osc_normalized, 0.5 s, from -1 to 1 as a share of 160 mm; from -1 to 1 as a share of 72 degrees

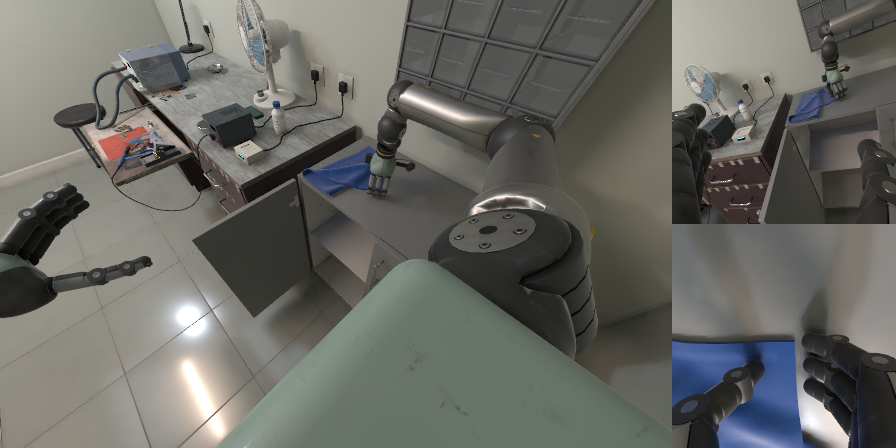R 464 -600 820, 9 -5 -99, -55 83 -9, 33, tips 0 -26 145, 23 24 146, 0 25 147, -23 24 146. L 527 50 1088, 22 -97 -8, -89 -16 -43, 126, tips 0 76 145, 23 -74 147, 0 -74 147, -23 -74 147. Camera 108 -53 1391, 45 -44 -78, -69 -72 0

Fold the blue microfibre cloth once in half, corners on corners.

[0.025, -0.037, 0.001, -0.021, -0.019, -0.002, 0.76, 0.000, 0.038, 0.000, 0.000, -0.032, -0.004, 0.000, -0.039, 0.000, 0.000, -0.043, 0.000, 0.002, 0.000, -0.001, 0.000, 0.000, 0.000, -1.00, 0.000, 0.000, 0.000, 0.000, 0.000, 0.000, 0.000, 0.000, 0.000, 0.000, 0.000, 0.000]
